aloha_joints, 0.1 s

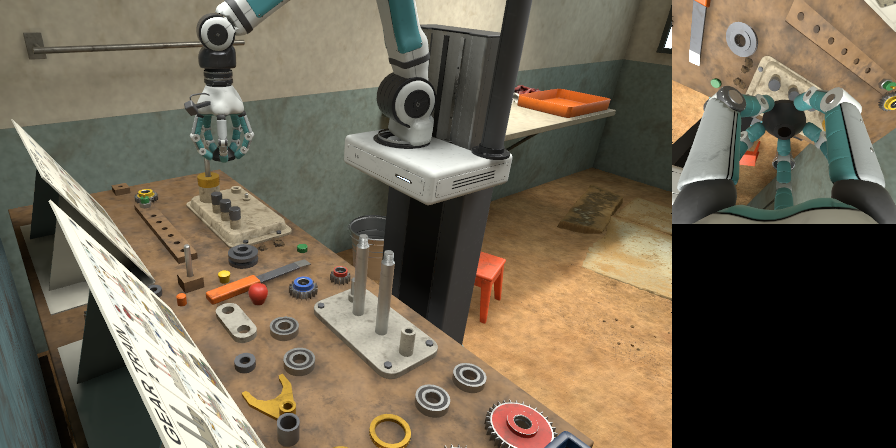R joints 15 9 116 1 56 96, 494 -115 216, 0 1 -100, -37 -93 -1, 49, tips 0 -32 146, 31 -10 146, 19 26 146, -19 26 146, -31 -10 146. Torso joints 652. Base. Camera 892 885 572, -52 -73 -45, -82 57 4
[0.266, 0.149, 2.016, 0.010, 0.973, 1.677, 0.31, 0.000, -0.032, 0.146, 0.031, -0.010, 0.146, 0.019, 0.026, 0.146, -0.019, 0.026, 0.146, -0.031, -0.010, 0.146, 0.652, 0.000, 0.000, 0.000]

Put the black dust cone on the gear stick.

[0.373, 0.161, 1.966, 0.002, 1.011, 1.575, 0.22, 0.000, -0.029, 0.145, 0.025, -0.007, 0.143, 0.016, 0.022, 0.144, -0.016, 0.021, 0.144, -0.026, -0.007, 0.144, 0.652, 0.000, 0.000, 0.000]
